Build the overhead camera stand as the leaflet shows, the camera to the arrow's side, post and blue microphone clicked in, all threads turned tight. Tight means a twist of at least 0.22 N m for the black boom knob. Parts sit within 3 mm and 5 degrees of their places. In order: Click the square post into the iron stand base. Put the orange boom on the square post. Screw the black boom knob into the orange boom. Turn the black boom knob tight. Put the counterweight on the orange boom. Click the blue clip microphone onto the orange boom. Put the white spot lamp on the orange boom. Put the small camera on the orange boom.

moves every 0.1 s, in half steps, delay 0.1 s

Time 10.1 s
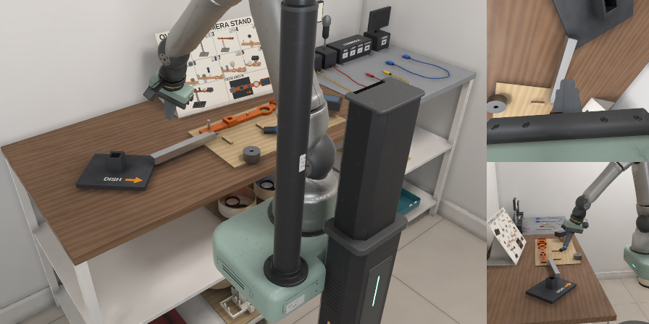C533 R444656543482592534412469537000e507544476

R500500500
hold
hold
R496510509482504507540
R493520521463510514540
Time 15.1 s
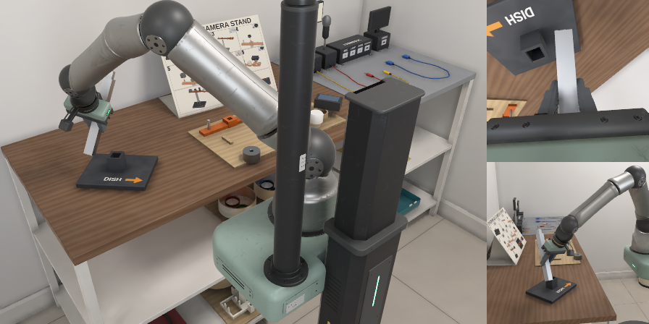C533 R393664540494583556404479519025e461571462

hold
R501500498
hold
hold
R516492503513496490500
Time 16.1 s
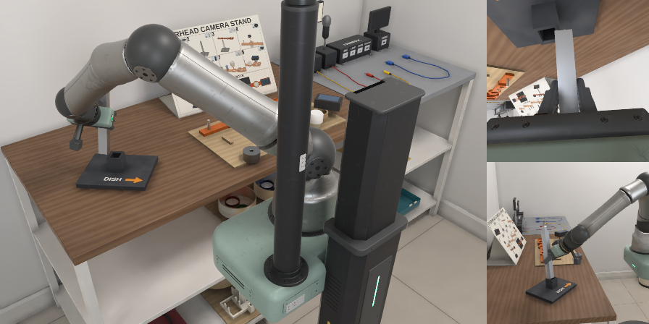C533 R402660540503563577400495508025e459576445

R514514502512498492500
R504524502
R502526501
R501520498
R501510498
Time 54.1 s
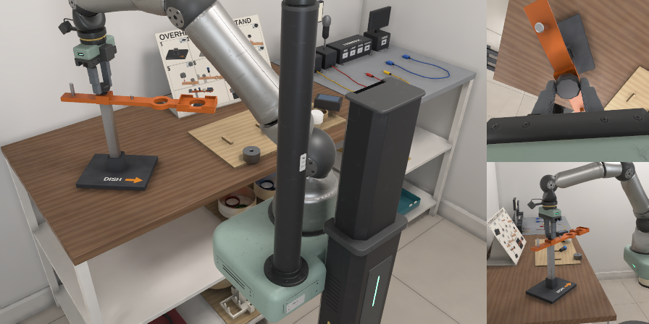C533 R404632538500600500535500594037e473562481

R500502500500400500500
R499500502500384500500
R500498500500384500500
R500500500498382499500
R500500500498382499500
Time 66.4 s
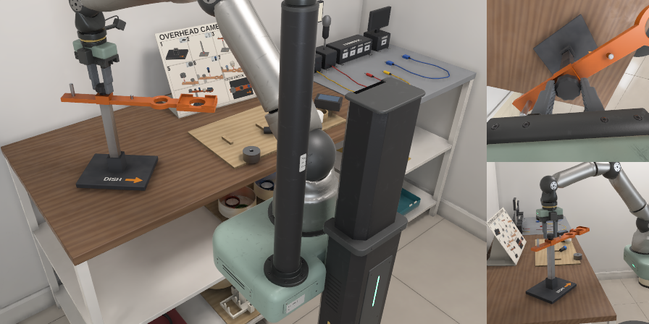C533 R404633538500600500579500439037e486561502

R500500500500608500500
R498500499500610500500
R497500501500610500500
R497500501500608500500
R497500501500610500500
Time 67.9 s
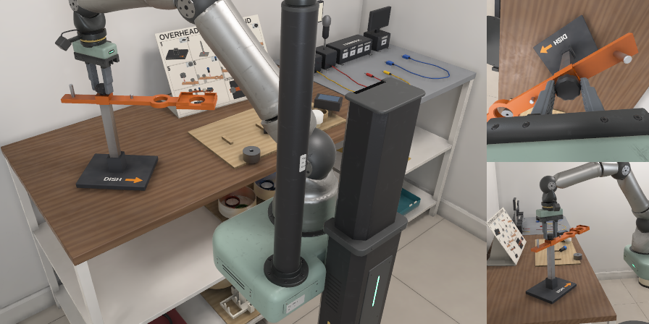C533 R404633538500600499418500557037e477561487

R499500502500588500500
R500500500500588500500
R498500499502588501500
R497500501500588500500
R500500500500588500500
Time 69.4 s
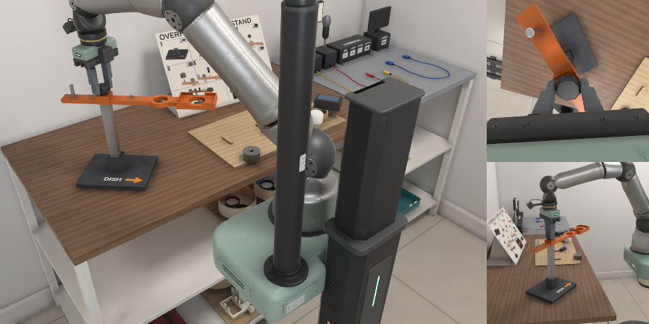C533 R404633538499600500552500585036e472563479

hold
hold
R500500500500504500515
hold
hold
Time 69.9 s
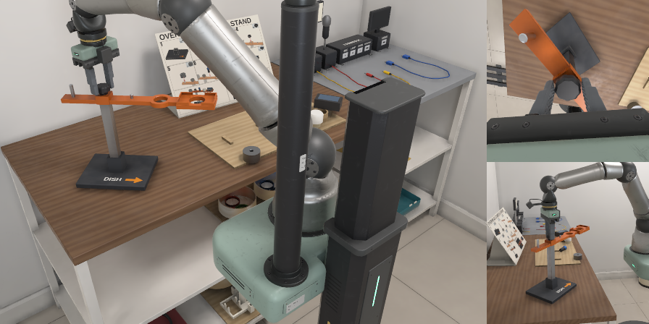C533 R404633538499600500558500581052e471563478

hold
hold
hold
R501468498500500500522
R504438500500498500500
R515432500500484500500e514488498
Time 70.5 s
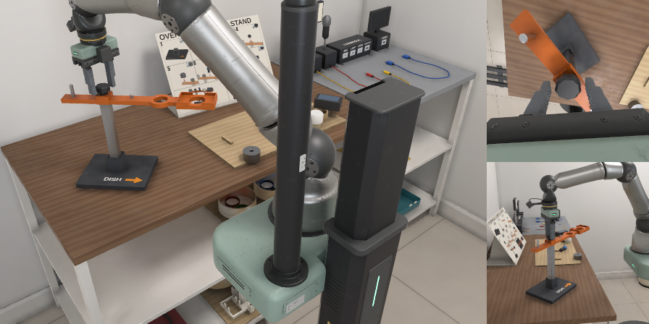C533 R404631538499600500559500581063e472563478

R526446501501466498500e521482496
R538468497501448498500
R555486498500436500500
R577500503501434498500
R599506509503438497500
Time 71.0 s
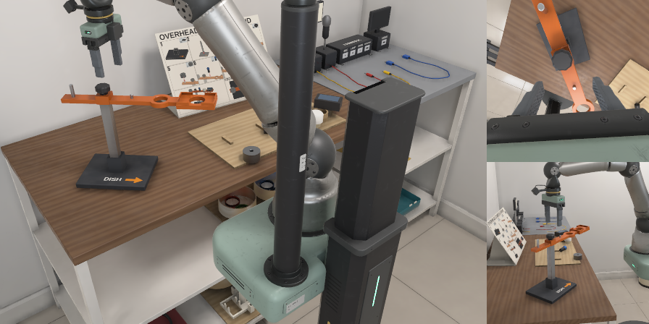C533 R412619538500600500526500597074e480556477

R614510513503446497500
R618512515504454495500
R619514517505460493500
R618514519507464494500
R620512520506470496500
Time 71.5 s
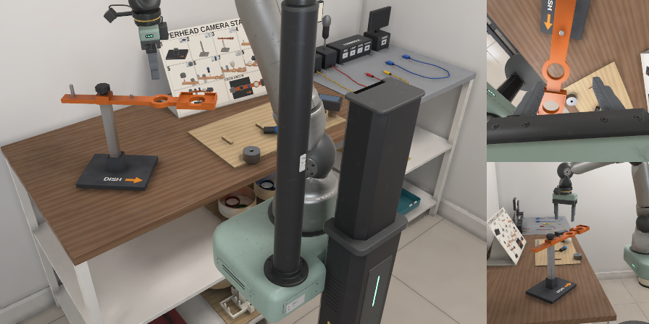C533 R446622542502600506473495596074e508544474

R620514520505472493500
R620516520505472493500
R618516519505474493500
R620518520505474493500
R617522521506472492500
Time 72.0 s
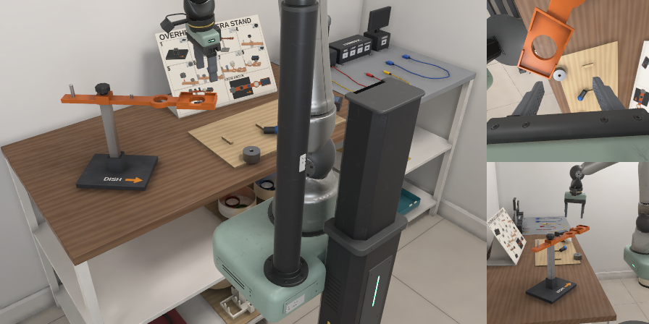C533 R479626547504599512448492585074e529540470

R615530522507472490500
R610540522507470490500
R599556524507466490500
R583570521507466488500
R546586516507468488500
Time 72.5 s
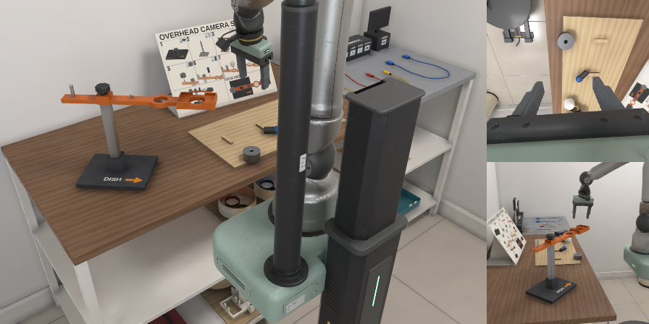C533 R509638554508598520424493565074e536540468

R508596512507470490500
R476604509505474489500
R458608506504476491500e373520555
R455610504503480493500e373532560
R461606505503484493500
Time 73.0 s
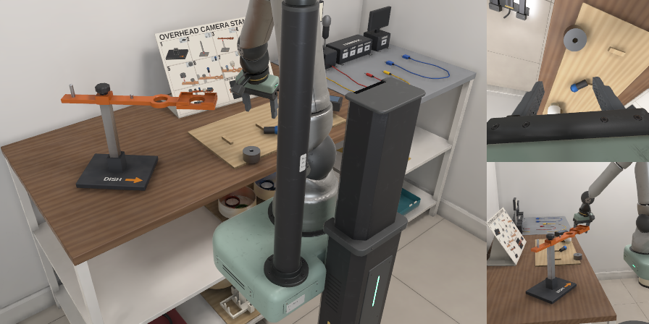C533 R508663556511596526411498545074e516542478

R477592503502490496500
R489570500
R496538498
hold
hold
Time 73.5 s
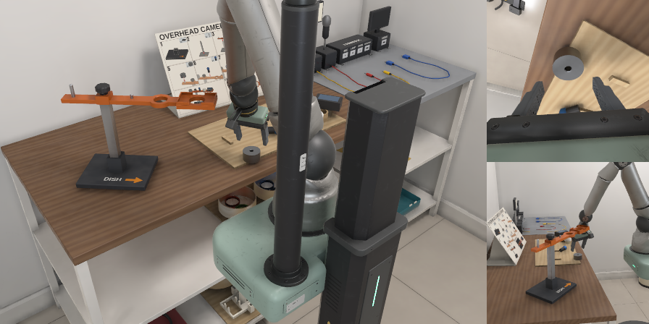C533 R502684557512595528407501537074e497551492

hold
R500528500
R500554500
R500556500
R499542497
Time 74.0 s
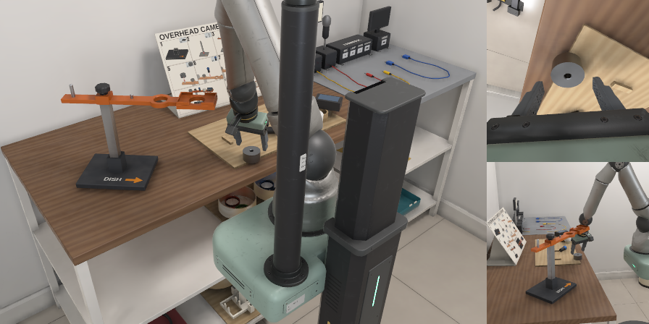C533 R502690557512595528407500538074e494554497

R499522497
R500506500
R500500500
hold
R500500500500500500460
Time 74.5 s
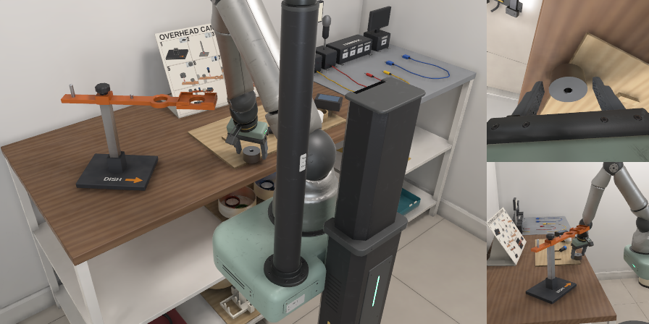C533 R502696556512595528407500538074e491558501

R500500500500500500460
R500500500500500500460
R500500500500500500490
R500494500500500500490
R501466503500500500490
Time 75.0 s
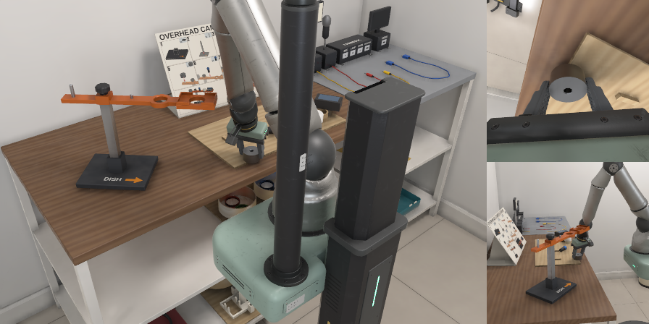C533 R502696556512595528407500538052e491558501

R502432505500498500500
R510404517500494500500
R517388531500492500500
R523382541500488500500
R520384544501486498500
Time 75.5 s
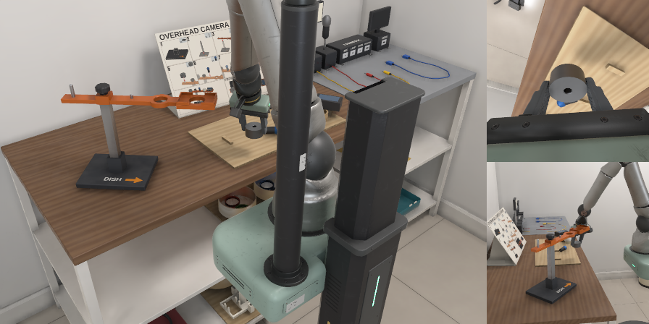C533 R505673561510595528406500533052e503548489

R504388541501486498500
R478392534500484500500
R446402518498484499500
R417414505498484499500
R398428494501486498500
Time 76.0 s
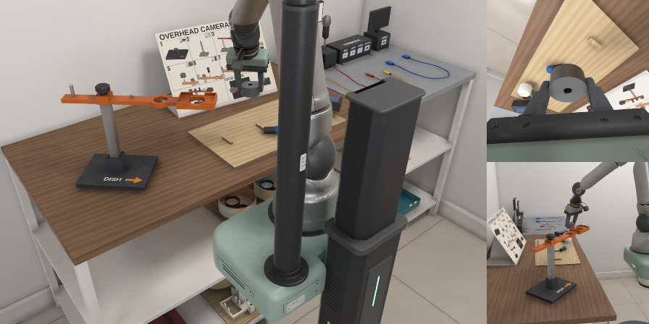C533 R496643569506596529401502517052e519542478

R393440486502486501500
R386450480500486500500
R385456478500488500500
R382462476500490500500
R383464473500490500500
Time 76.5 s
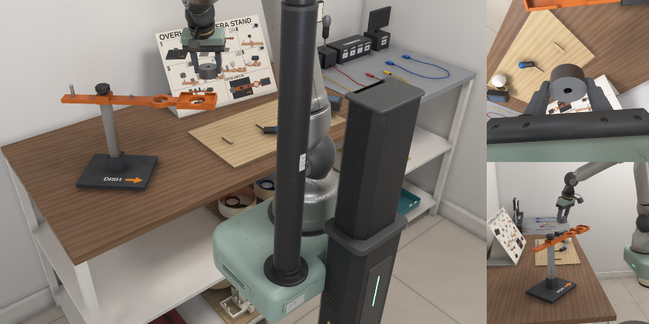C533 R468630564504596529400502506052e515542476

R383468473500488500500
R383470473502488501500
R382470470502490501500
R382470470500490500500
R384472471499488502500
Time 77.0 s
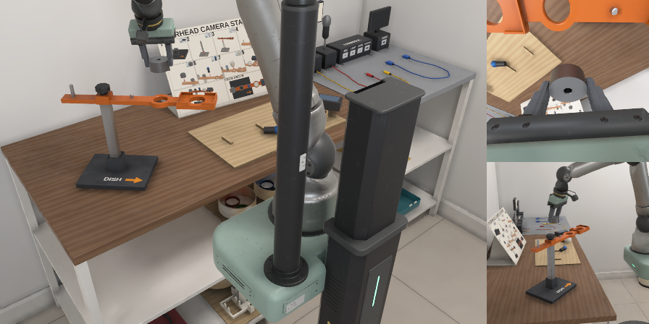C533 R436622556501595530400502496052e501546478

R382472470501488503500
R382472470502490501500
R381476467502490501500
R381480467501488503500
R385484464501486503500
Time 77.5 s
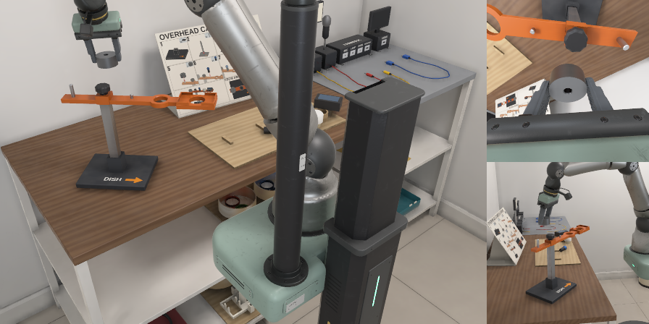C533 R403615548498595530401502486052e483555480

R401498467501488503500
R422514470501490503500
R453528482
R482538492
R498524499
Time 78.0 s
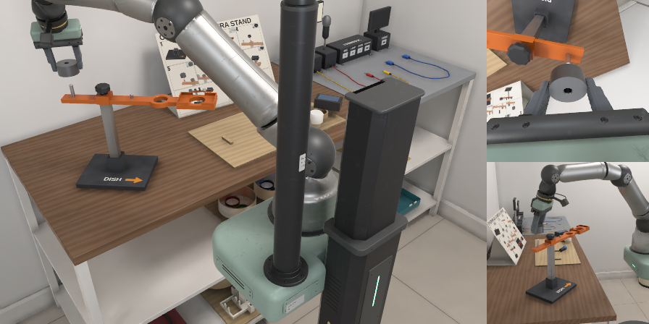C533 R382619540494595530402501478052e467568482

hold
R502496501
hold
R501500498
R501512498
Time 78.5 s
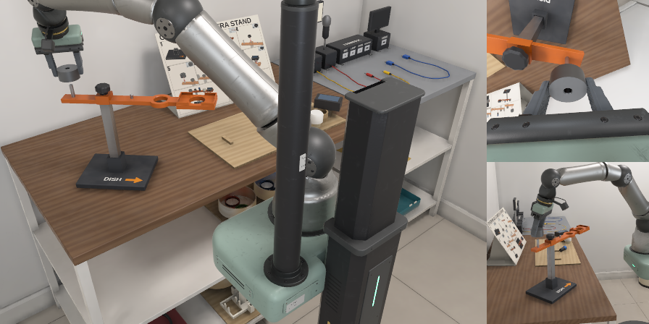C533 R382622540494595530402500478052e467568482

R501526498500498500500
R501530498
R501528498
R501530498
R500532500
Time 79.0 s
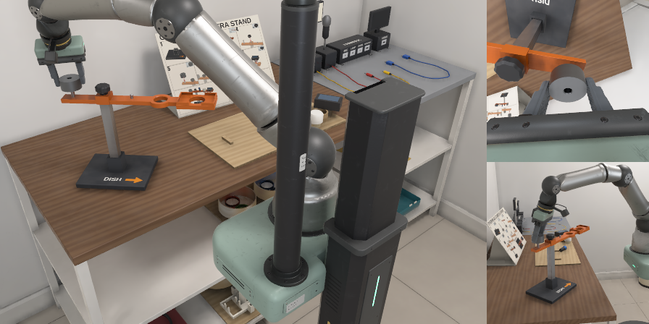C533 R382630540493595530403500477052e467568481

R500526500
R501518498
R501508498
hold
R500500500
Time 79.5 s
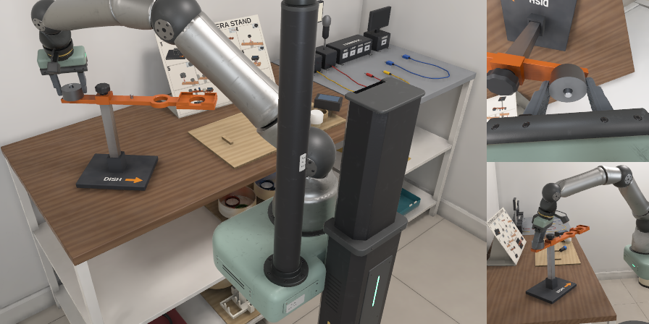C533 R382635540493595530403500477052e466568481

hold
R502502501500500500516
hold
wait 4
R502470490
R505440483500502500500
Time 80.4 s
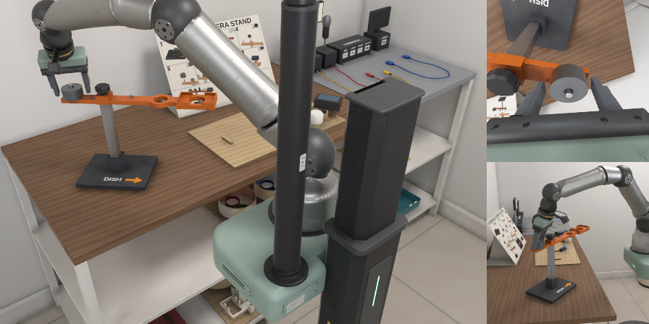C533 R383635540493595530403500477068e466568481

R519428487498508504500
R538438499496514509500
R565454522493526516500
R587468541490536522500
R600482551488542523500
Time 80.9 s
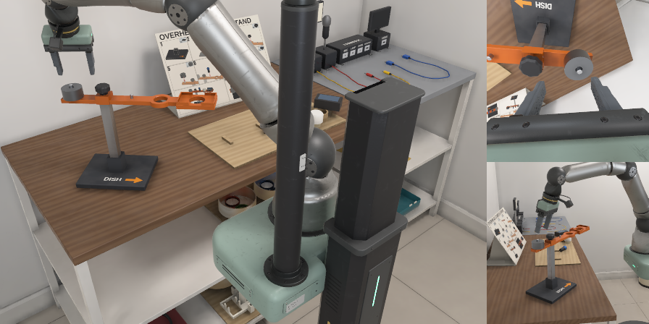C533 R391620539490595528401493489068e476559479

R605488550488544523500
R605500549486542522500
R607512545486538522500
R608524543485536520500
R607530540486536518500
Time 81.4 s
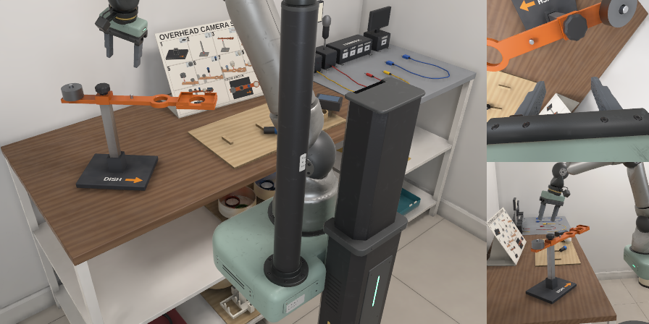C533 R422619554477595522410471533068e501546479

R604536541486534516500
R604540537487532514500
R602546536485530513500
R602548536485530515500
R602550536485530513500
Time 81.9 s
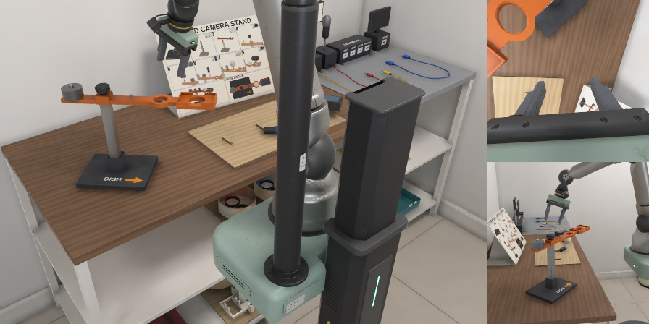C533 R448629564470594518428466560068e511544481

R603550534484530512500
R600552535484530512500e501506529
R600552535484530512500e497510536
R599552533484530512500e497514547
R601554534483530514500
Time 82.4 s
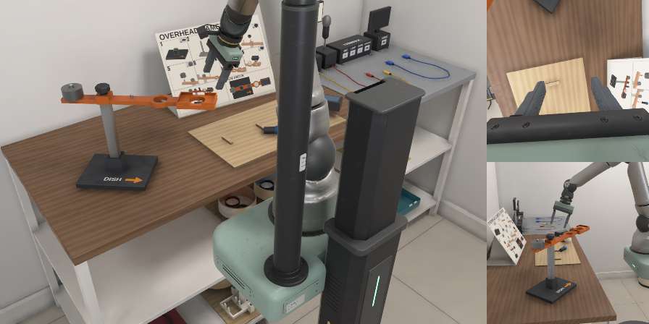C533 R479644575462592513456469584068e513546491

R600556535481530513500
R598556536482528512500
R596558536480528511500
R597558534479530513500
R597560534479530513500
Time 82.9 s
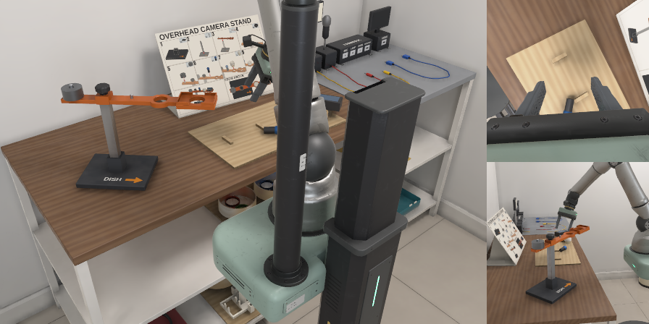C533 R506660584454588508485483597068e515555512

R595560533480530511500
R577564529481526509500
R556566522486518507500
R525564513492510503500
R502554505497504501500
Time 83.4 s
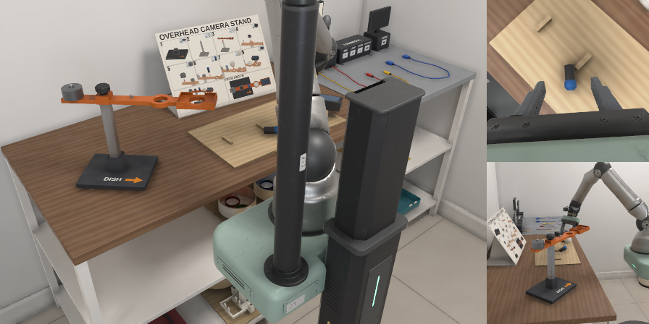C533 R526675592448585505507498600068e521567529

R493532501
hold
hold
hold
R496522500500500500480
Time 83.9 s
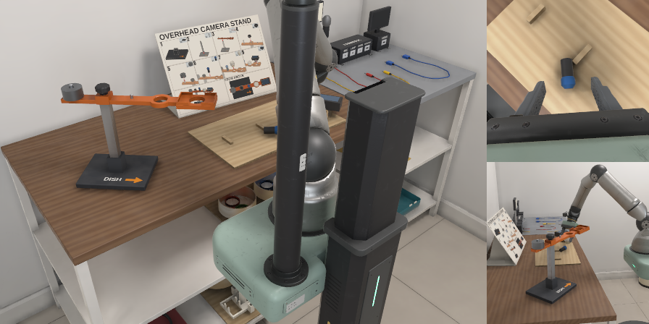C533 R526683592448585505509500600068e521571533

R491544500500498500500
R488552501
R488548501e492530523
R491538500e494526519
R494528499e497518512
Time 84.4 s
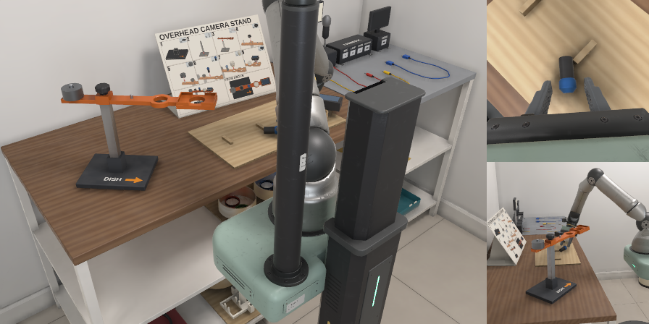C533 R523694592447585504508500600048e520578539

R498514499
hold
hold
R500500500500500500460
R500500500500500500460
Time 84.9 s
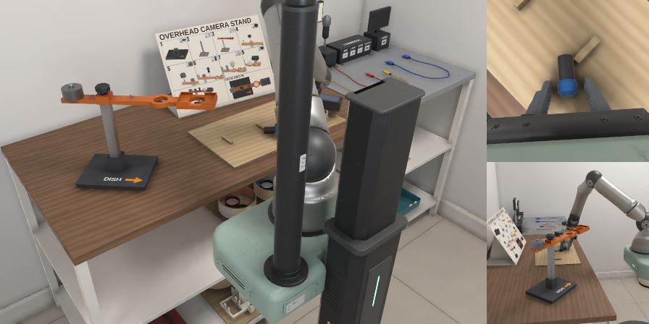C533 R522697592447585504508500600046e520579540

R500500500500500500469
hold
R500494500
R500468500
R494436499502498501500
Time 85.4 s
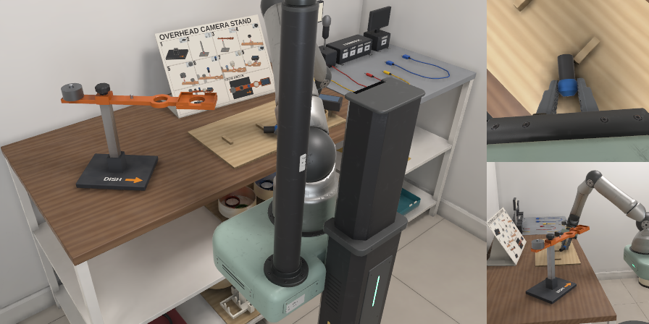C533 R522694592447585504508500600027e520578538

R470416489504494500500
R444412478508488497500
R425412471511486496500
R418414468511484496500
R416416467511482494500
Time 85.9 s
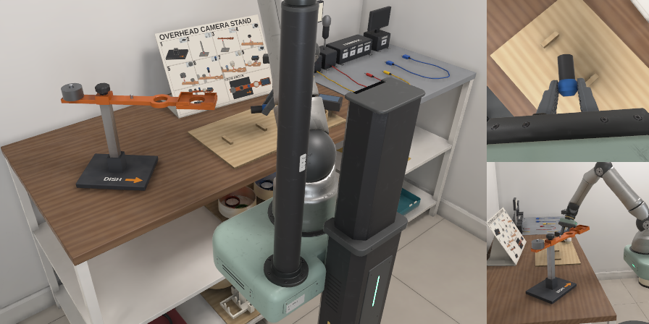C533 R510673587449586506499493600027e515564524

R414420467515482491500
R413424464516484488500
R414426462518484484500
R413430459522484479500
R413434459525484474500
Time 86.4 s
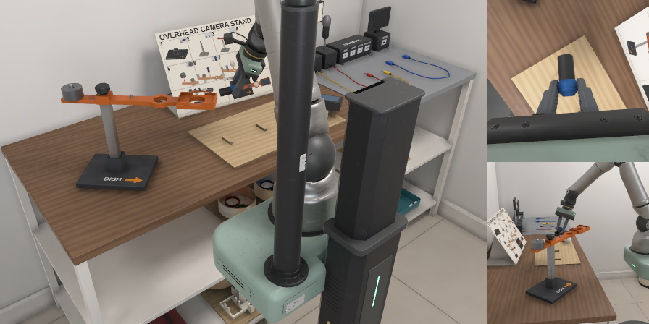C533 R486652578458590512481478596027e512549498

R412438457525484467500
R412442457527486464500
R412444452529486458500
R412444452531486455500
R412446452530486452500
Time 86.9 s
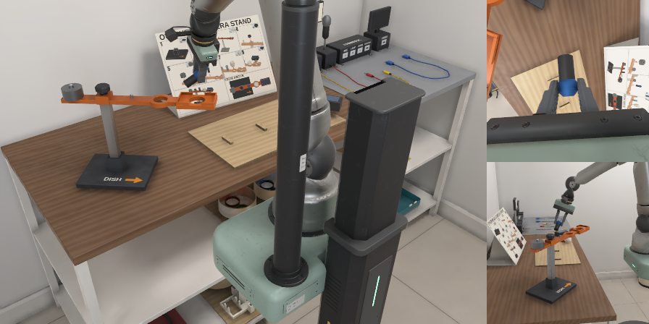C533 R459633564490593535455465582027e512543475

R413446451529484449500e437512464
R414448447529484445500
R414450442528484442500
R416454439523482438500
R419458436520480435500
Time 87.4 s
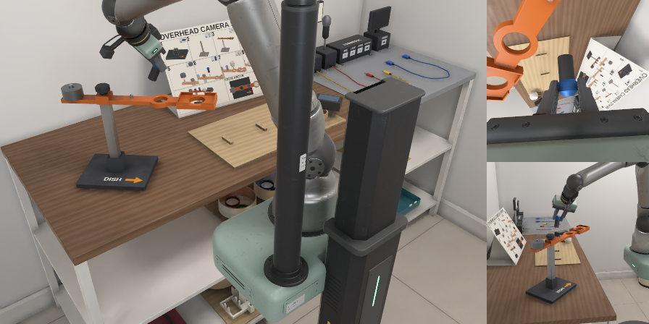C533 R436619548528576559427477564027e491549465

R431474443515484441500
R448494455509490454500
R472520475506494472500
R491536492
R500528500499500497500
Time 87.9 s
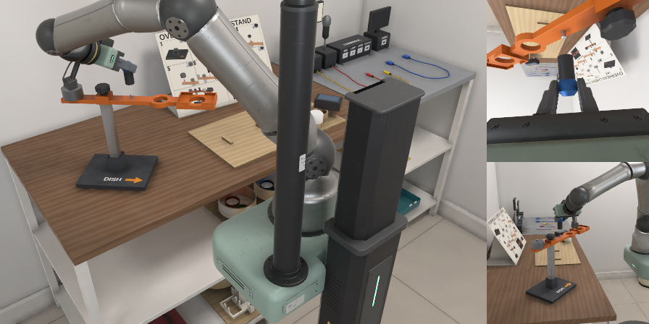C533 R424618538545557568417499556027e475559459

R502510501498500499500
hold
hold
R498518499
R498532499501500503500
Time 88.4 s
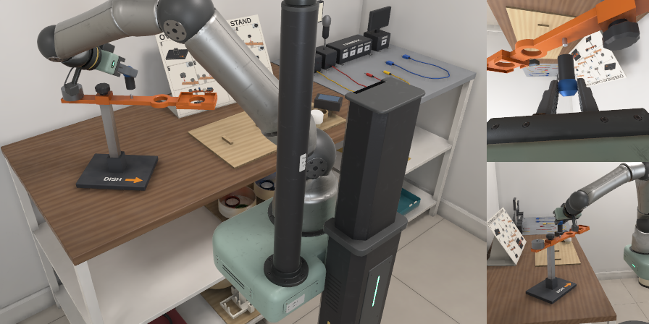C533 R424621538545558568417499556027e474560458

R498532499
R500522500
R500512500
hold
hold
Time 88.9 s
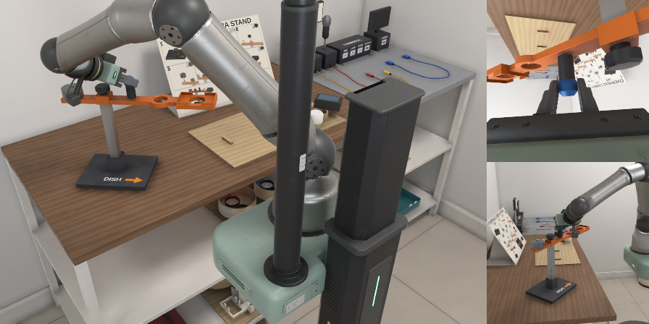C533 R424627538545558568417498556027e472561458

R500500500
R500502500
R502506501
R501512503
R503516503
R502520505
R504520506
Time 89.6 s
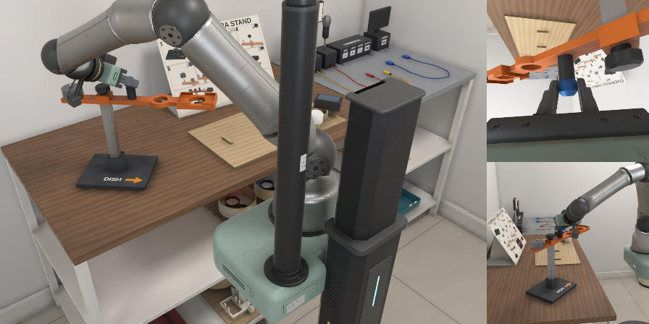C533 R424628538545557569417498555028e471561458

R504520506
hold
hold
R501508503
R501498498
R499496497
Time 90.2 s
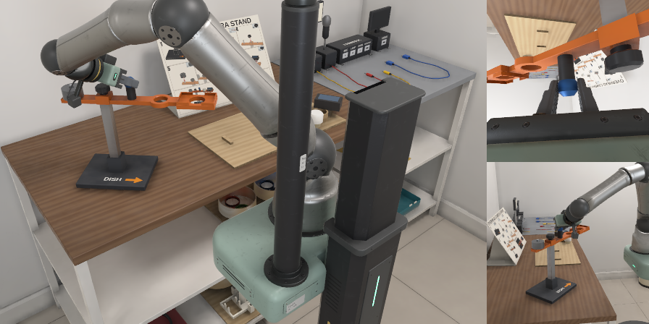C533 R424628538545557569417498555028e472562458

hold
hold
R501496498500502500515
hold
hold
hold
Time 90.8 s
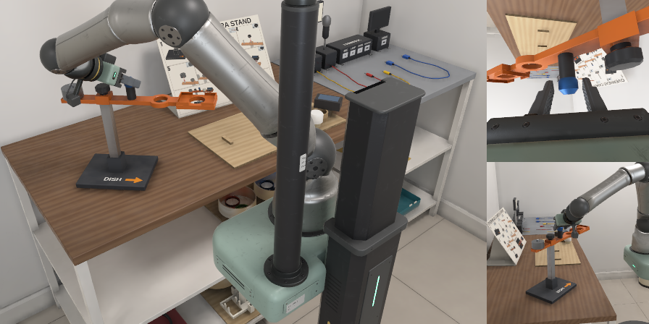C533 R424627538545557568417498556042e472561458

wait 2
R485482480498500499527
R474464460
R477458464497498501500
R491460485495498502500
R516462522490498502500
